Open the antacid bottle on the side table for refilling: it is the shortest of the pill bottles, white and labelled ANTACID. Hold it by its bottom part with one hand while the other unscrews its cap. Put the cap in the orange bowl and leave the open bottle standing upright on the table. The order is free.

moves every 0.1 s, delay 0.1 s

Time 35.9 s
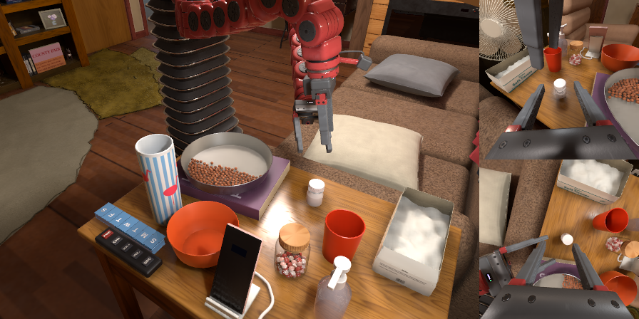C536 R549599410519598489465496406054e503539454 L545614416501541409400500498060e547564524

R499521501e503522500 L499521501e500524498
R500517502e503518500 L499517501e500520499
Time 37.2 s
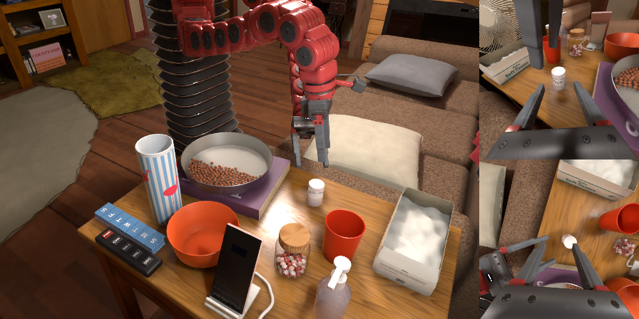C536 R549610410519598489465496406054e503550454 L545625416501541409400500498060e547575524

L500512484
L500518477
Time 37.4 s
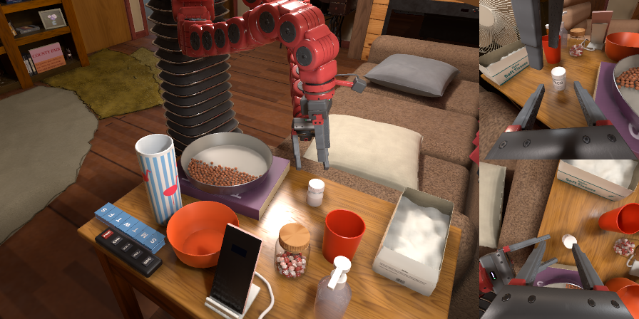C536 R549610410519598489465496406054e503550454 L545626414501541409400500499060e546576523

L500521473
L500522474
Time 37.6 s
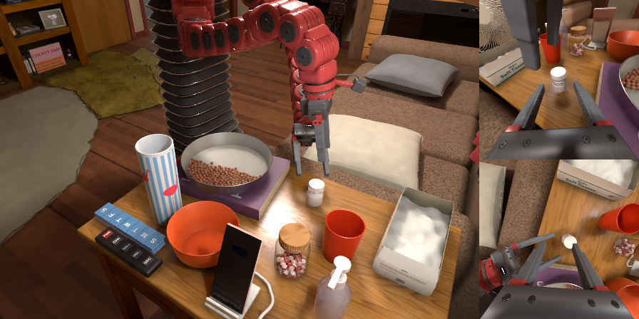C536 R549610410519598489465496406054e503550454 L545629409501541409400500499060e545581516

L500520478
L501515482500499499500
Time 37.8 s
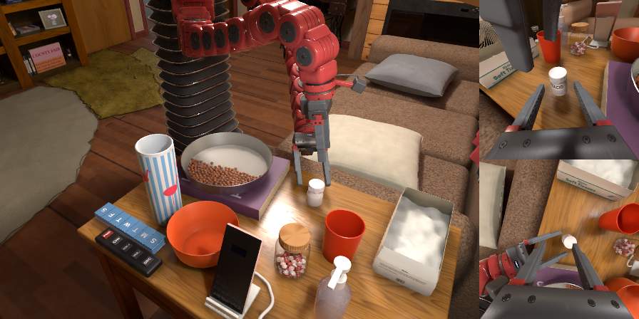C536 R549610410519598489465496406054e503550454 L545634404501542409400499499060e543585511

L500511488
L498506494
